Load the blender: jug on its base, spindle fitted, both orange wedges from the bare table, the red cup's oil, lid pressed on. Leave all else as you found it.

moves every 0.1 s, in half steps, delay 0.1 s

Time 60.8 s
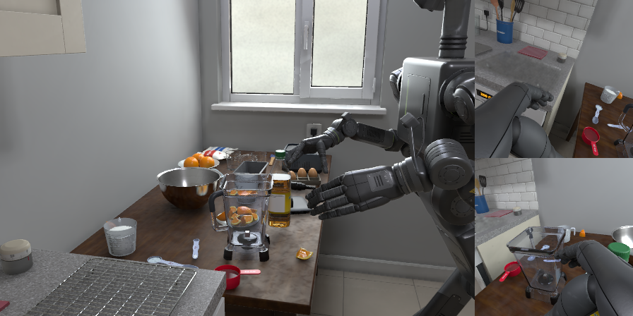C515 R559596588478568430403477509096t515488623i521606624m504606625r487607622l472604602e664590647 L553575458463563569591510540096t515512623i521394624m504394625r487393622l472396602e657593439

R475486487510502502500t500511501i500489501m500489500r500489500l500492504
R462478477517506501500t500511501i500488501m500488500r500488500
R451472471520508502500t500513500i500488500m500488500r500488500l500495503
R447470469521508503500t500512500i500489500m500488500r500488500l501494503
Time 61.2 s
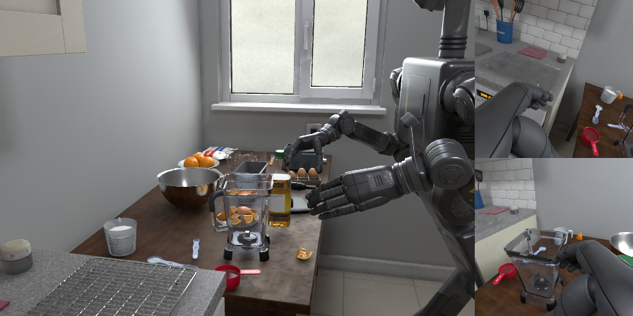C515 R552592584475574438404475510076t515501624i521592626m504593625r488593622l472597606e651597642 L553575458463563569591510540096t515512623i521394624m504394625r487393622l472396602e657593439

R450472469524508503500t500512500i500489500m500488500r500488500l501492503
R454478468524508503500t500513500i500489500m500488500r500488500l501489502
R456480470524508503500t500511500i500489500m500488500r500488500l500489501
R458484470524506503500t500510500i500489500m500489500r500489500l500488500
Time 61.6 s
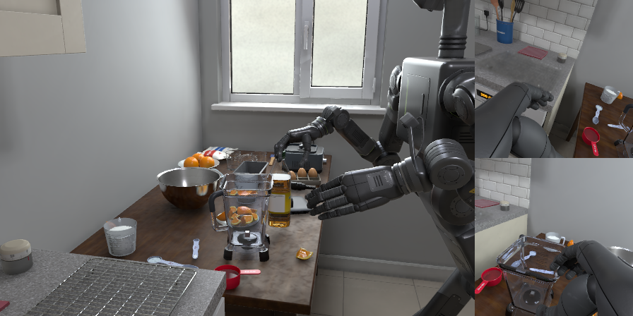C515 R543588578470582452405472511049t515515624i521579626m504579625r488580622l473586609e636602636 L553575458463563569591510540096t515512623i521394624m504394625r487393622l472396602e657593439

R461488470524506503500t500507500i500494500m500495500r500495500l499489500
R464494470524508503500t500502500i500496500m500496500r500497500l500496500
R468498472521508503500t500499500m500499500l500496500
R472500471521506503500t500505499i500495499m500497499
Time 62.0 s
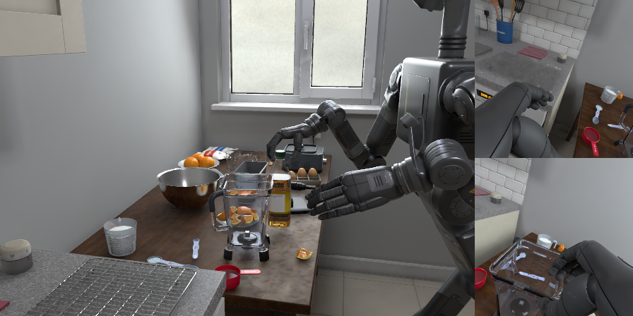C515 R534587572465589471406467511034t515522624i521570626m504571625r488571622l473575609e617604625 L553575458463563569591510540096t515512623i521394624m504394625r487393622l472396602e657593439

R477502473521506503500t500502500i500499500m500499500r500499500l500499500
R478506474521506503500t500505499i500498499m500498499l500499500
R479510476521506503500t500499500i500502500m500501500
R482514476520506504500
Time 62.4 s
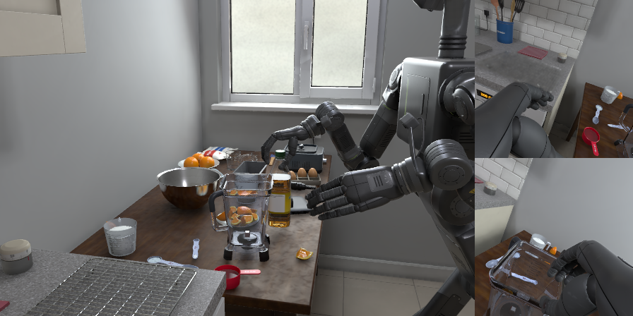C515 R529588566462592487407463509028t515525624i521568625m504569625r488570622l472573609e609603617 L553575458463563569591510540096t515512623i521394624m504394625r487393622l472396602e657593439

R485516473520506504500
R488516476518506503500
R492516481517506501500e481494487
R494512490511504501500e483492499
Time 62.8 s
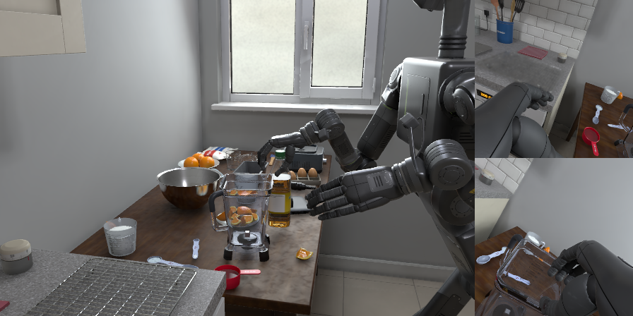C515 R526592561460592502409460508031t515524624i521569625m504570625r488570622l472572609e605603612 L553575458463563569591510540096t515512623i521394624m504394625r487393622l472396602e657593439

R496506498e491496502
R498502501
hold
hold
hold
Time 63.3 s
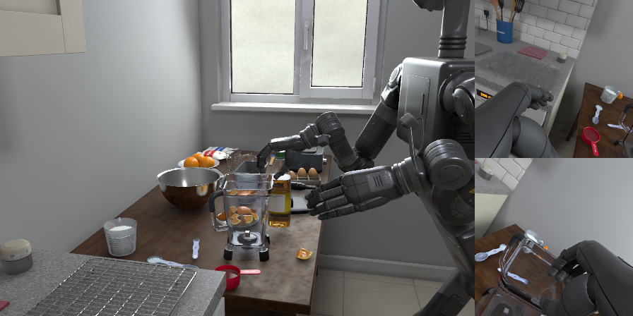C515 R526593561460592504409460508031t515524624i521569625m504570625r488570622l472572609e604602612 L553575458463563569591510540096t515512623i521394624m504394625r487393622l472396602e657593439

hold
R498498504
hold
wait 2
R500518500
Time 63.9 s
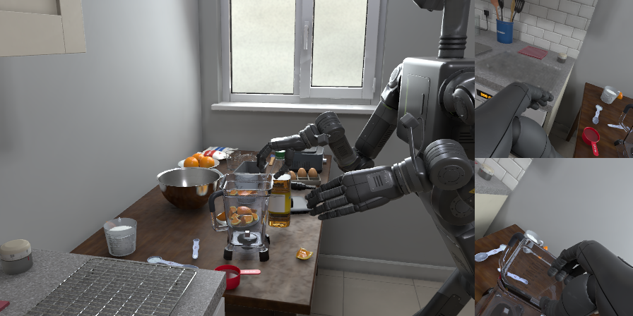C515 R526592561460592504409460508031t515524624i521570625m504570625r488570622l472572609e604602612 L553575458463563569591510540096t515512623i521394624m504394625r487393622l472396602e657593439

R502538499500502500500
R503552500
R501554502
R500556500
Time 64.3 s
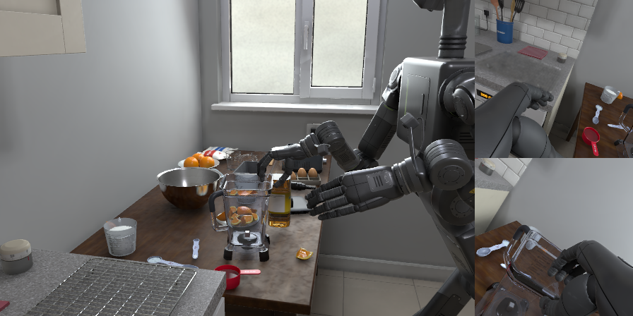C515 R526602560460591504409460509031t515524624i521570625m504570625r488570622l472572609e610604614 L553575458463563569591510540096t515512623i521394624m504394625r487393622l472396602e657593439

R498554501e522504513
R498548501e517502514
R500538503
R500524503
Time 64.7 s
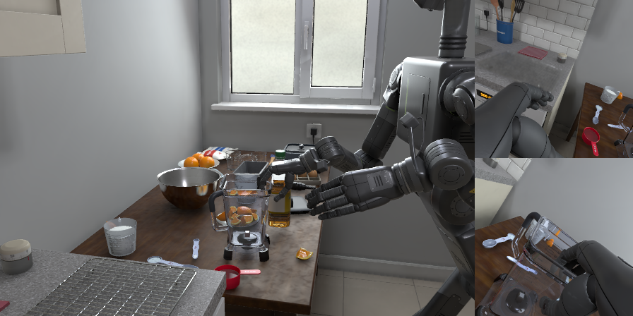C515 R526613560460592504409460509031t515524624i521570625m504570625r488570622l472572609e614605616 L553575458463563569591510540096t515512623i521394624m504394625r487393622l472396602e657592439

hold
R498500501
Rt500502500i500498500m500498500r500497500l500497500
Rt500504500i500496500m500496500r500495500l500495500
Rr500495500l500495500
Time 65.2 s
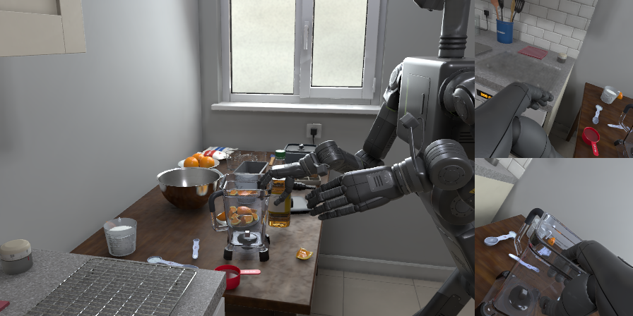C515 R526614560460591504409460509027t515525624i521568625m504568625r488568622l472570609e614605616 L553575458463563569591510540096t515512623i521394624m504394625r487393622l472396602e657592439

Rt500503500i500496500m500496500r500495500l500495500
Rt500503500i500496500m500496500r500495500l500495500
Rt500503500i500496500m500496500r500495500l500494500
Rt500503500i500496500m500496500r500495500l500494500
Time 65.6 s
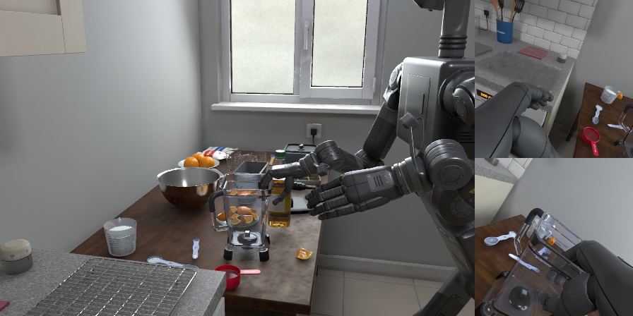C515 R526614560460591504409460509020t515529624i521563625m504564625r488562622l472564609e614605616 L553575458463563569591510540096t515512623i521394624m504394625r487393622l472396602e657592439

Rt500503500i500496500m500496500r500495500l500494500
Rt500504500i500496500m500496500r500495500l501500500
Rt500504500i500496500m500496500r500494500
Rt500504500i500495500m500496500r500494500
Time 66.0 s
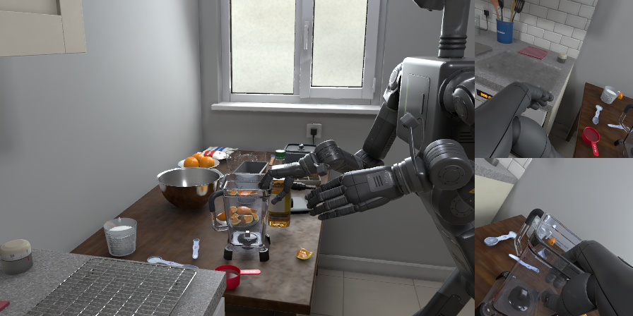C515 R526614560460591504409460509011t515533624i521558625m504559625r487557622l473560610e614605616 L553575458463563569591510540096t515512623i521394624m504394625r487393622l472396602e657592439

Rt500504500i500495500m500496500r500500499
Rt500504500i500495500m500496500l499500500
Rt500504500m500496500
Rt500502500i500500499m500496500
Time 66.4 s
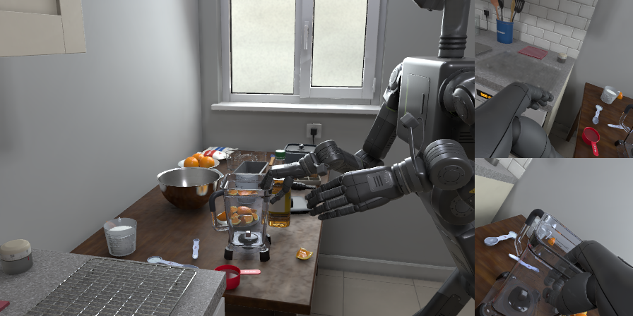C515 R526614560460592504409460509002t515537624i521554626m504554625r487556621l472561610e614605616 L553575458463563569591510540096t515512623i521394624m504394625r487393622l472396602e657592439

Rt501513495i499492496m500498498r500499500l500498499
Rt503527487i499484493m500494496r501497499
Rt505537479i498479490m501491494r501495498l500498499
Rt505534481m501490495
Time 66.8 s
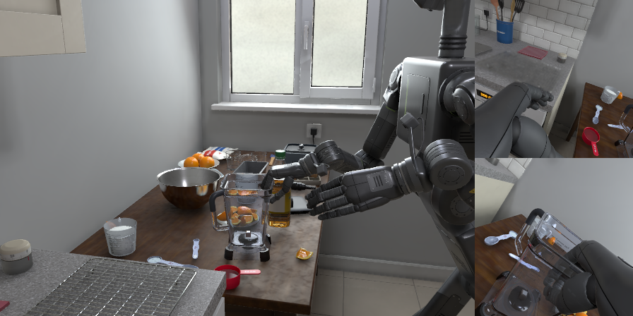C515 R526614560460592504409460509000t516541623i523553625m504553625r488555621l472559608e614605616 L553575458463563569591510540096t515512623i521394624m504394625r487393622l472396602e657592439

Rt504534481i496478490m501489495
Ri496478489
Ri497478489
hold
R501496502
R501480502500500503500
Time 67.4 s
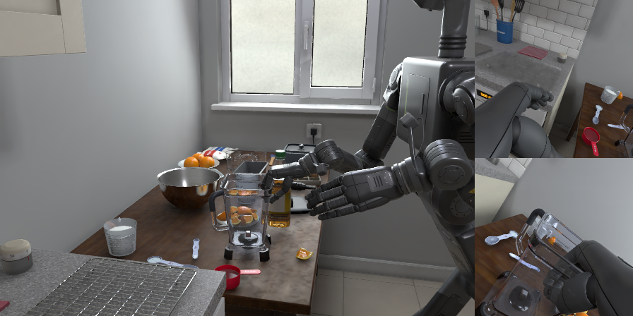C515 R526614560461592504409461509000t516540623i521552625m505553625r488554621l472559608e614605616 L553575458463563569591510540096t515512623i521394624m504394625r487393622l472396602e657592439

R500458503500500506500
R497432503501498507500
R494416502501496507500t505536480i498480490m500491495
R490408503501494507500e457484500
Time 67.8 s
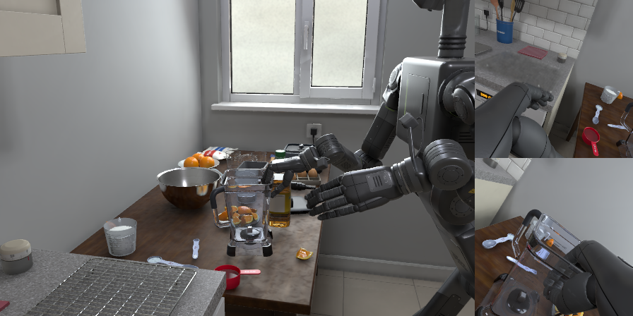C515 R526607560460592504409460508000t515539624i521551625m505552625r488554621l472559608e612605615 L553575458463563569591510540096t515512623i521394624m504394625r487393622l472396602e657592439

R484408506498490507500e451480505
R472408511498484507500e448474513
R462412514500480506500e445466518
R452416515500474506500e444460527
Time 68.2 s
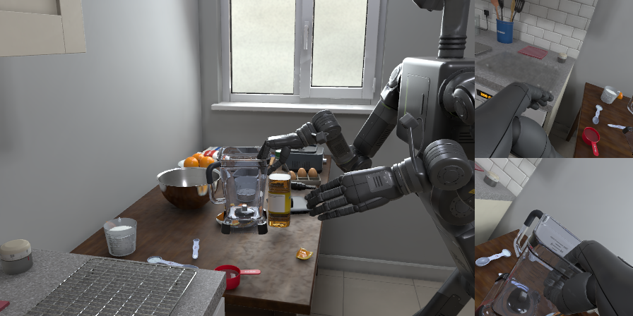C515 R521587561458591500409458500000t515539624i521551625m504552625r488554621l472559608e598598616 L553575458463563569591510540096t515512623i521394624m504394625r487393622l472396602e657592439

R446422514500470506500e445456534
R445430516500468506500
R445432516500470506500
R448438516498472504500
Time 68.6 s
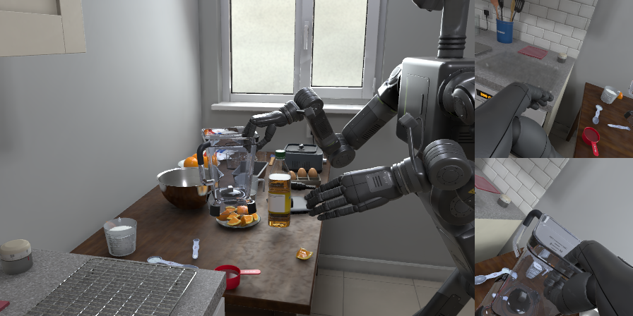C515 R510572564459591491412458479000t515539624i521551625m504552625r488554621l472559608e586587622 L553575458463563569591510540096t515512623i521394624m504394625r487393622l472396602e657593439

R455444515498474504500
R466454513497480505500
R477464510497486505500
R490480506
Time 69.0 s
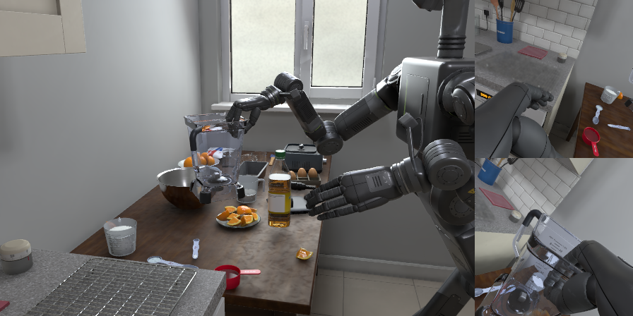C515 R500562566461591483417458465000t515539624i521551625m504552625r488554621l472559608e580579626 L553575458463563569591510540096t515512623i521394624m504394625r487393622l472396602e657593439

R498490504498498504500
R504492502498500507500
R504492502
R504494502497500505500
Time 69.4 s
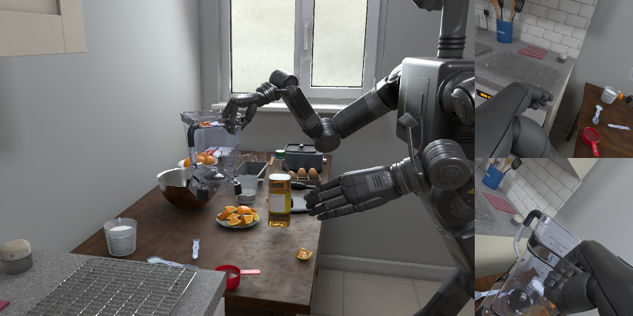C515 R499561566461590483418457463000t515539624i521551625m504552625r488554621l472559608e580579626 L553575458463563569591510540096t515512623i521394624m504394625r487393622l472396602e657593439

hold
Rt506536480m501491494r500498499
B500496498
R504492502497500505500 B500490494
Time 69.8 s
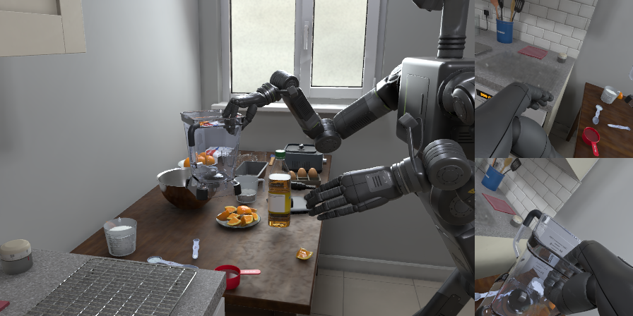C515 R499561566460590482418457463000t515539624i521551625m503552625r488554621l472559608e580579627 L553575458463563569591510540096t515512623i521394624m504394625r487393622l472396602e657593440

B499483489
B498476484
R504492510498500504500 B498469480
B498463477
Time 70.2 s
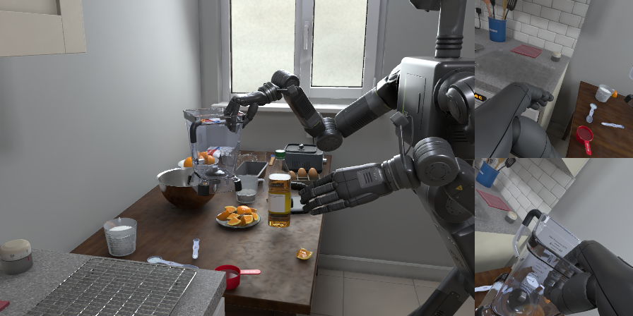C515 R501561580459590483417456466000t515539624i521551625m503552625r488554621l472559608e585580640 L550575470466563570593510537096t515512623i521394624m504394625r487393622l472396602e653593449

B497457473
R503494500 B496452469
B496447466
B496443464
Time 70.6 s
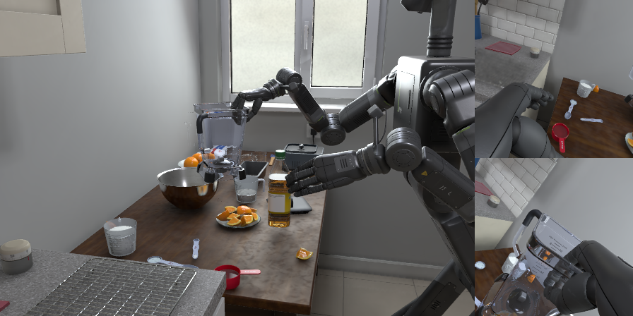C515 R506561612458590487414456474000t515539624i521551625m503552625r488555621l472559608e596580665 L546575498472563573595510528096t515512623i521394624m504394625r487393622l472396602e647593469

B495440461
B495436459
B495434458
B494431456
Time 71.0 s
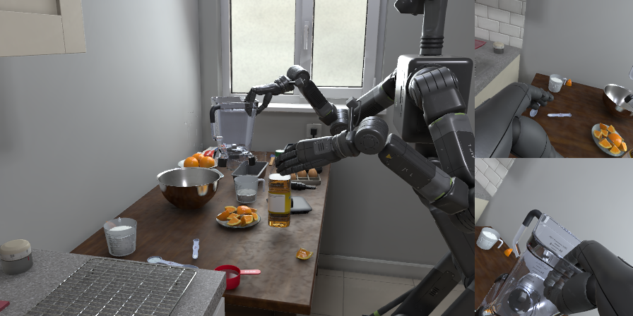C515 R518561655457590492412456484000t515539624i521551625m503552625r488554621l472559608e615580697 L544575537481563576598510517096t515512623i521394624m504394625r487393622l472396602e641593497

B494431455
B494432456
B494431456
B495433458
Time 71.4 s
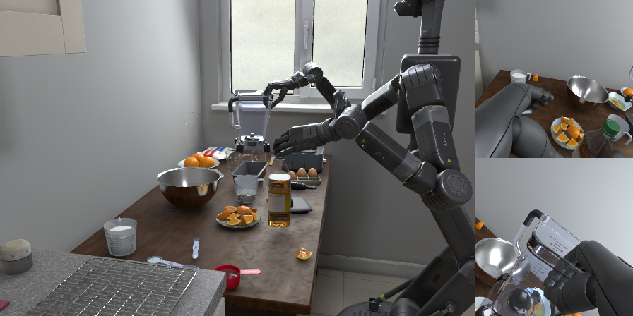C515 R539561701456590498410456497000t515539624i521551625m503552625r488554621l472559608e640580730 L548575581492563577599510503096t515512623i521394624m504394625r487393622l472396602e638593528

B495435458
B495438460
B495441462
B496445465
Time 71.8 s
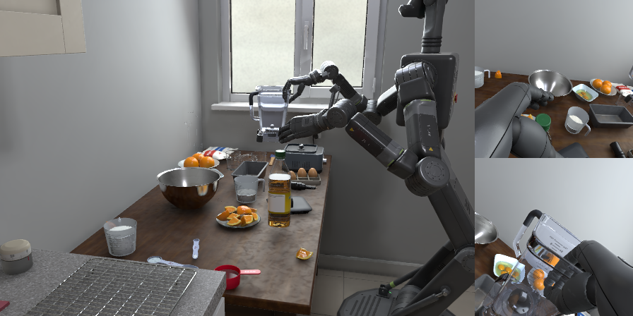C515 R563561741456590504410456508000t515539624i521551625m503552625r488554621l472559608e666580756 L556575621501563578599510490096t515512623i521394624m504394625r487393622l472396602e639593556

B496449467
B497454470
B497460474
B498466479
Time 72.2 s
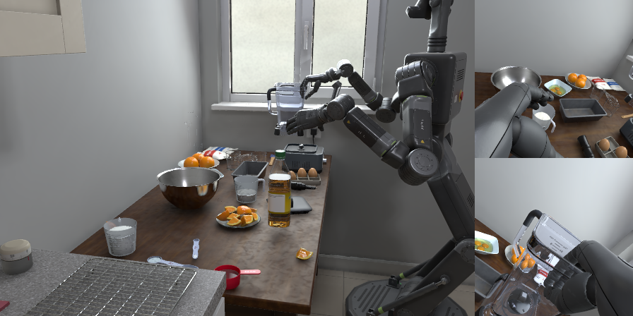C515 R585561770457590508412456517000t515539624i521551625m503552625r488554621l472559608e687580773 L567575650509563577598510481096t515512623i521394624m504394625r487393622l472396602e642593576

B498472483
B499479487
B499486491
B500493495
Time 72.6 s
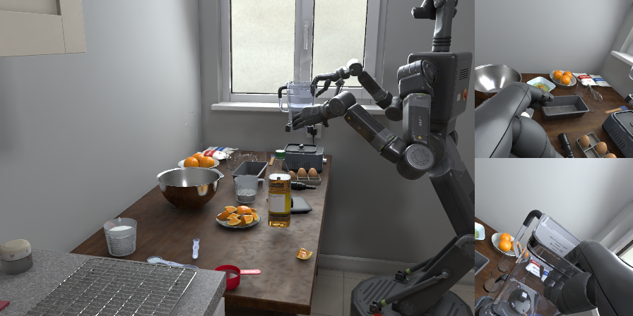C515 R597561783457590510413456521000t515539624i521551625m503552625r488554621l472559608e698580781 L573575665513563577597510476096t515512623i521394624m504394625r487393622l472396602e645593586

hold
hold
hold
hold
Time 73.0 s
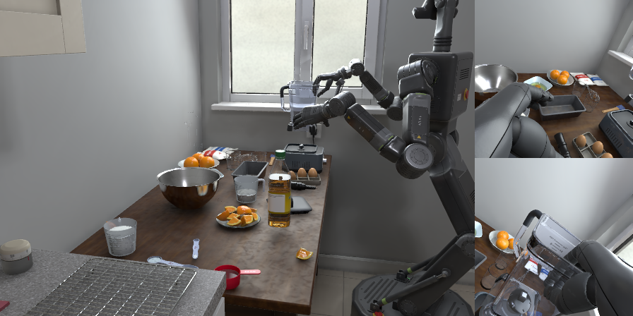C515 R597561784457590510413456521000t515539624i521551625m503552625r488554621l472559608e698580781 L573575666513563577597510476096t515512623i521394624m504394625r487393622l472396602e645593587

Rt507536480i499481491m502490494
hold
hold
hold
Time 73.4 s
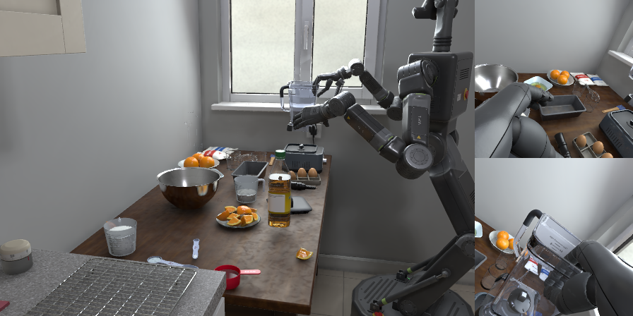C515 R598561784457590510413456521000t515539624i520551625m505552625r488554621l472559608e699580781 L573575666513563577596510476096t515512623i521394624m504394625r487393622l472396602e645593587

hold
Rm499491495 E509500
E530501
E561502
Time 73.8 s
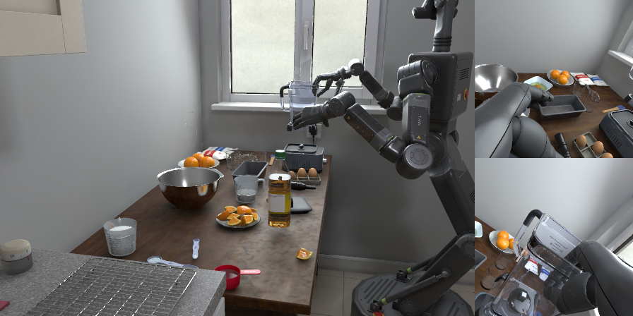C515 R598561784457590510413456521000t515539624i519551625m504552625r488554621l472559608e698580781 L573575666513563577596510476096t515512623i521394624m504394625r487393622l472396602e645593587

E593503
E621503
E640503
E646503
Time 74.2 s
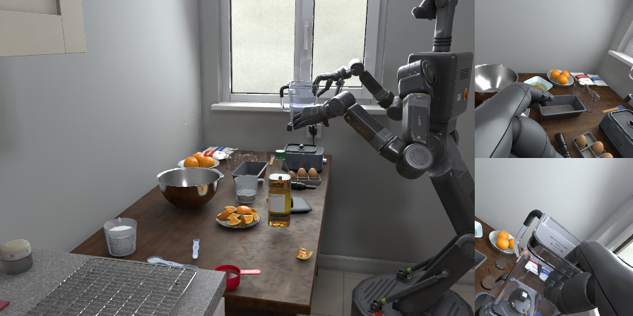C515 R598561784457590510413456521000t515539624i519551625m504552625r488554621l472559608e698580781 L573575666513563577596510476096t515512623i521394624m504394625r487393622l472396602e645593587

E641504
E625503
E599503
E565502
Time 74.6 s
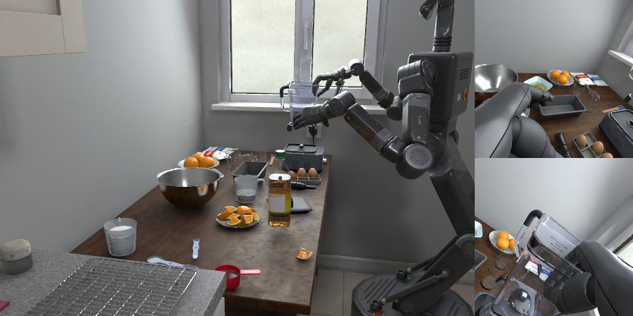C515 R598561784457590510413456521000t515539624i519551625m504552625r488554621l472559608e698580781 L573575666513563577596510476096t515512623i521394624m504394625r487393622l472396602e645593587

hold
hold
hold
Ri500481490m501490494r500499500
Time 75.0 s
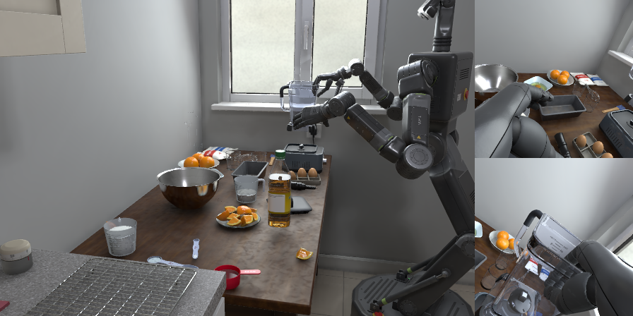C515 R598561784457590510413456521000t515539624i519551625m504552625r488554621l472559608e698580781 L573575666513563577596510476096t515512623i521394624m504394625r487393622l472396602e645593587

hold
hold
R504496499
R504508499i499482491r500497499
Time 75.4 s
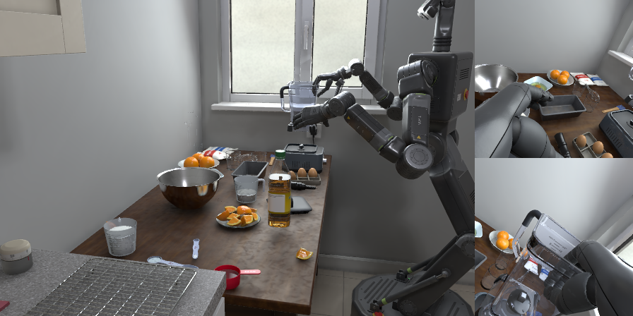C515 R598561784457590510413456521000t515539624i520551625m503552624r488555621l472559608e699580781 L573575666513563577596510476096t515512623i521394624m504394625r487393622l472396602e645593587

R504524497
R504536497499500504500
R503540495
R501540496
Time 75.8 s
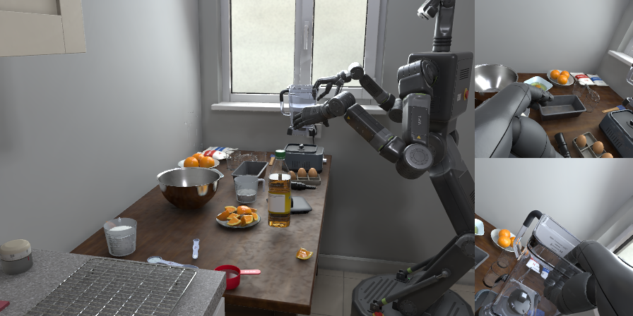C515 R598568783457590510413456522000t515539624i520551625m503552624r487554621l472559608e702584779 L573575666513563577596510476096t515512623i521394624m504394625r487393622l472396602e645593587

R501536496
R502528498499500504500
R504522499
R504518499
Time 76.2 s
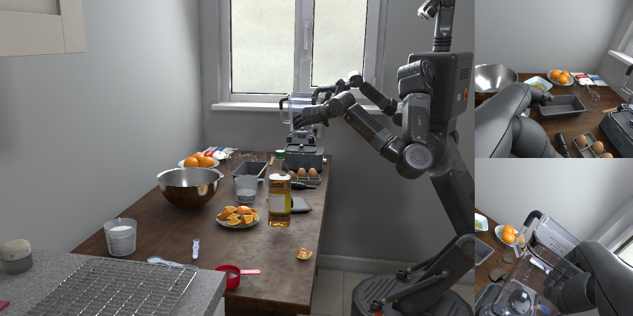C515 R597577783458590509413457522000t515539624i520551625m503552624r487554621l472559608e705587777 L573575666513563577596510476096t515512623i521394624m504394625r487393622l472396602e645593587

R504516499
R504514499
R504514499
R504518499
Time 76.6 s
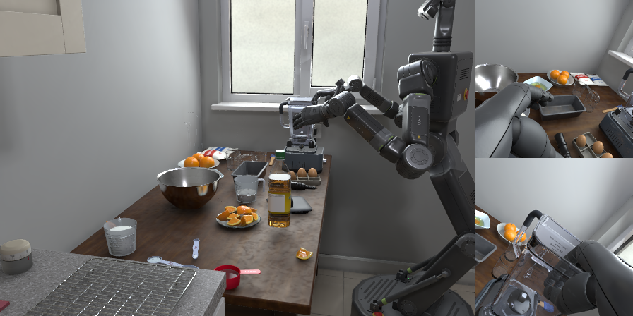C515 R597582783458590509413457522000t515539624i520551625m503552624r487554621l472559608e707589775 L573575666513563577596510476096t515512623i521394624m504394625r487393622l472396602e645593587

R502516500
R504516499
R504514499
R504506501
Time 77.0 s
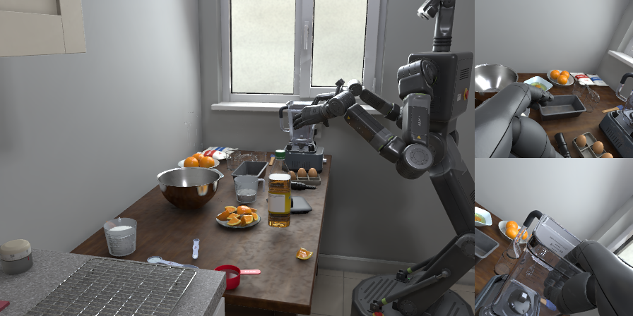C515 R597587782458590509413457522000t515539624i520551625m503552624r487554621l472559608e708591774 L573575666513563577596510476096t515512623i521394624m504394625r487393622l472396602e645593587

hold
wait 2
Lm500501500
Li498500500m500515500r500508501l500501501
Li496500500m500547485r500538496l502520507
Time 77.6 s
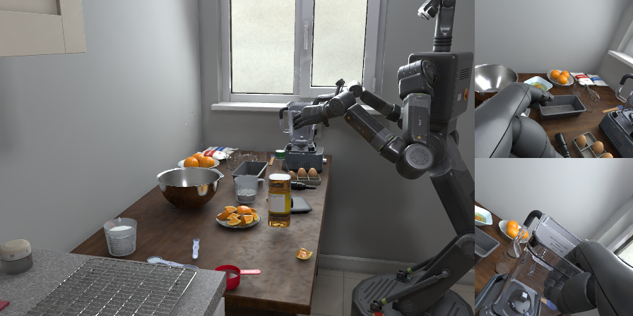C515 R597587782457590509413456522000t515539624i520552625m503552624r487554621l472559608e709591774 L573575665513563577596510476096t515512623i521394624m504395625r487393622l472396602e645593587

Li495500500m501555465r502563471l505552498
Lm502541453r502553450l507562471
Li498500500m502517465r502526452l505540452
Ll502513464
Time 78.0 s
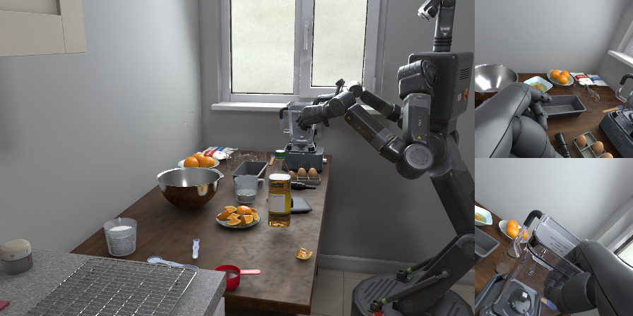C515 R597587782457590509413456522000t515539624i520552625m503552624r487554621l472559608e709591774 L574575665513563577596510476072t515512623i516396624m505454584r489459583l478458588e645593587

Lm501501495r501500492l500500483
Lr501499497
R502494502501500504500 Lm500500499l500499497
Lr500500499
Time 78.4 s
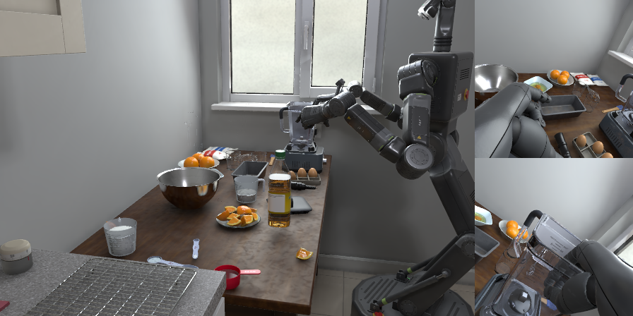C515 R597587782457590509413456522000t515539624i520552625m503552624r487554621l472559608e709591774 L573575666513563577596510476072t515512623i515394624m506456574r490460566l478461560e645593587

hold
hold
Ll501500500
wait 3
R502500502500500500500t504526488i499487495m502493496 L503506508497504505500t500497501i500503501
R500502502t501508498i500496499m501498499r500499500 L503518518492510512500t500491502i500508502
Rt500499500i500501500m499500500r500501500l500501500 L502528526487514519500t500489501i500511501
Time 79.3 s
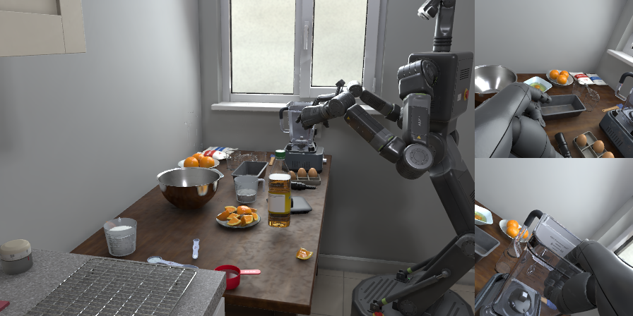C515 R597587783458590509412457522000t515539624i520552625m504553625r487554621l472559608e708591774 L574577667513565575595513472067t515509624i515398625m506456574r490460566l479461560e644593587

Rt500499500m499501500r500502500l500502500 L502536532483518521500t500488500i500513500
Rt500499499i500502499m499502499r500503500l500503500 L502540536482520523500t500490500i500511500
Rt500498499i500502499m500503499r500503500l500503500 L502542536482522525500t500489500i500512500
R502500502t501494500i500507500m500507500r500506500l500506500 L504542534482522525500t500487500i500513500
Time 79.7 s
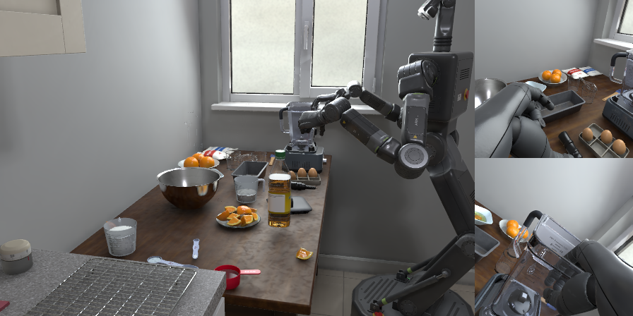C515 R597588783458590509412457522003t515536623i520555625m503555624r487557621l472562608e708591774 L574586674511576564586524456044t515494625i516414626m506456574r490460566l479461560e642592587

R502494500t501489501i500514500m501512501r500510500l500511501 L504542534482520525500t500489500
R502478500t500489501i501516500m501513501r500510500l500512501 L504542534480520528500t500497500
R502458502i501510500r500508500l500507500 L504540534480522526500t500498500
R500442502i501503500r500505500l500501500 L504540532482522525500t500498500
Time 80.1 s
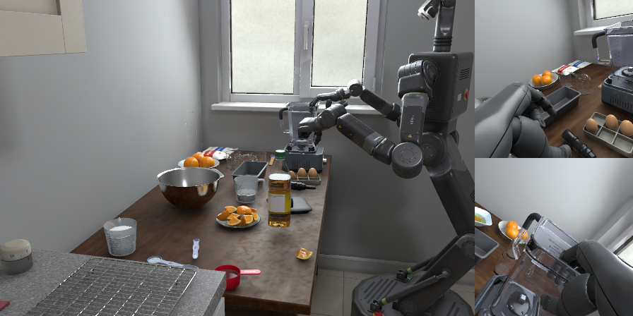C515 R597583782457590509413456522029t515525624i521571625m504569625r487568621l473574609e707590775 L574596680505586551572532439031t515486625i516423625m506456574r490460566l479461560e638591588

R500434502i500499501 L502540532484522525500t500501500
R502430500 L504540532482522525500t500493499i500509499m500500499r500500499l500500499
R504430501l500499500 L505540530482522525500t500498500i499500500m499500500
R511436502 L505540530482522525500t500491499i500506499m500500499
